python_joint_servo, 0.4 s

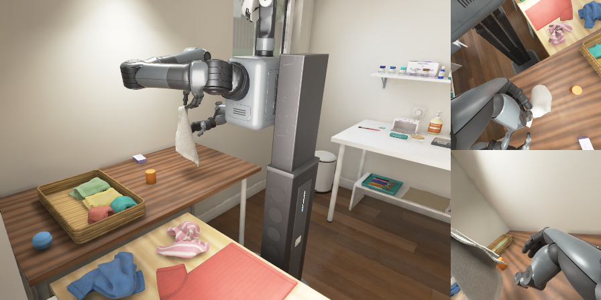R joints 24 41 -29 82 119 -57 -6, 542 -90 904, -43 82 -37, 89 46 0, 42, tips 17 18 124, 26 76 125, 6 77 125, -15 77 121. L joints 77 50 -59 127 95 -98 -78, 449 39 1101, 58 10 -81, 79 14 59, 0, tips 18 -42 121, 25 -58 124, 6 -57 123, -13 -54 121. Torso joints 712. Base. Camera -560 910 1378, 61 -70 -36, -75 -66 2
right.servo_j([0.410, 0.717, -0.504, 1.430, 2.078, -0.990, -0.111])
right.gripper.move(0.042)
right.move_thumb(0.017, 0.018, 0.124)
right.move_index(0.026, 0.076, 0.125)
right.move_middle(0.006, 0.077, 0.125)
right.move_ring(-0.015, 0.077, 0.121)
left.servo_j([1.343, 0.867, -1.033, 2.213, 1.662, -1.710, -1.362])
left.gripper.move(0.000)
left.move_thumb(0.018, -0.042, 0.121)
left.move_index(0.025, -0.058, 0.124)
left.move_middle(0.006, -0.057, 0.123)
left.move_ring(-0.013, -0.054, 0.121)
torso.move(0.712)
base.move(0.000, 0.000, 0.000)

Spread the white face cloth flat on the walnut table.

right.move_ring(-0.015, 0.076, 0.121)
left.move_thumb(0.018, -0.048, 0.119)
left.move_index(0.024, -0.052, 0.122)
left.move_middle(0.006, -0.057, 0.122)
